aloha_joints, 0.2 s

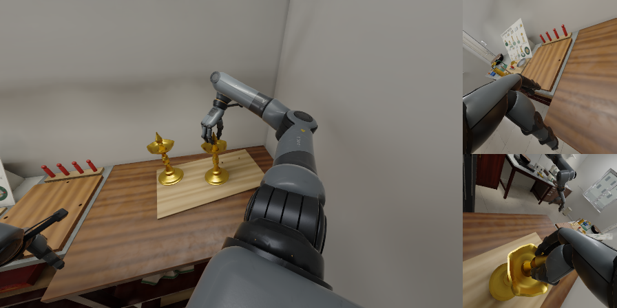R joints -7 90 20 75 124 -99 -81, 407 -583 251, 0 0 -100, 32 95 0, 25, tips 17 26 124, 25 68 125, 6 67 124, -13 40 66. L joints 82 40 -75 87 -125 71 -110, 607 -18 158, 0 0 -100, -100 0 0, 96, tips 17 13 122, 29 -106 123, 6 -107 125, -18 -107 121. Torso joints 716. Base. Head -65 38. Camera 88 -78 624, 33 -72 -61, -91 -42 0
[1.436, 0.700, -1.316, 1.520, -2.175, 1.234, -1.914, 1.00, 0.017, 0.013, 0.122, 0.029, -0.106, 0.123, 0.006, -0.107, 0.125, -0.018, -0.107, 0.121, -0.122, 1.576, 0.347, 1.317, 2.173, -1.736, -1.413, 0.26, 0.017, 0.026, 0.124, 0.025, 0.068, 0.125, 0.006, 0.067, 0.124, -0.013, 0.040, 0.066, 0.716, 0.000, 0.000, 0.000, -1.135, 0.658]

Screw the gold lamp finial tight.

[1.436, 0.702, -1.315, 1.523, -2.175, 1.234, -1.914, 1.00, 0.017, 0.013, 0.122, 0.029, -0.106, 0.123, 0.006, -0.107, 0.125, -0.018, -0.107, 0.121, -0.123, 1.578, 0.348, 1.318, 2.174, -1.737, -1.408, 0.07, 0.019, 0.049, 0.116, 0.024, 0.055, 0.121, 0.006, 0.058, 0.120, -0.013, 0.040, 0.063, 0.716, 0.000, 0.000, 0.000, -1.134, 0.659]
